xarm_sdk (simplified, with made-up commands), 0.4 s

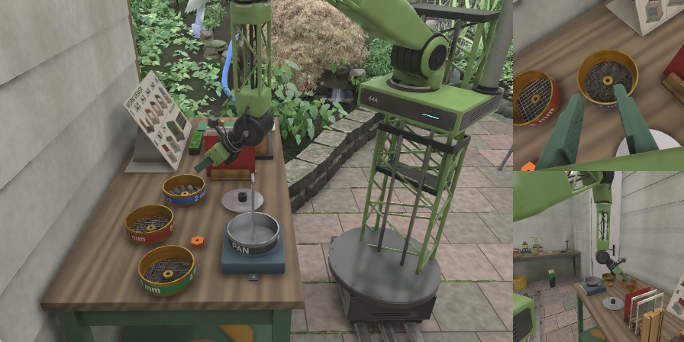R 760 -267 921, 31 -67 -67, -90 -44 2, 38. Base. Camera 1316 622 1499, -57 -65 -50, -75 66 0
arm.set_servo_cartesian([760.5, -267.4, 921.5, 178.5, -47.9, -62.9])
arm.set_gripper_position(311)
base.move(0.0, 0.0, 0.0)

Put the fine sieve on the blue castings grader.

arm.set_servo_cartesian([822.3, -299.9, 863.8, 179.8, -49.7, -51.9])
arm.set_gripper_position(269)
base.move(0.1, 0.2, 0.0)
